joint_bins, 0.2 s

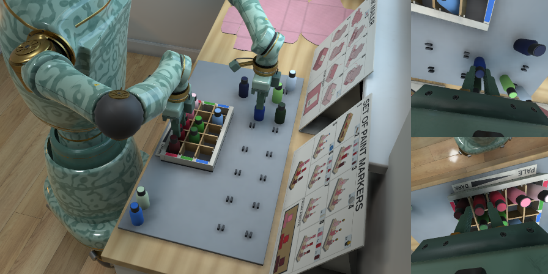R joints 118 33 -113 128 113 -84 118, 400 -113 80, 0 0 -100, 0 100 0, 35. L joints 104 13 -97 71 122 -98 88, 599 53 76, 0 -1 -100, 0 100 -1, 20. Torso joints 197. Base. Camera 718 -927 983, -19 65 -74, 96 28 -1

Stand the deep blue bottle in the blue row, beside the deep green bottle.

128 128 128 128 128 128 128 97 128 128 128 129 128 128 129 31 128 128 128 128
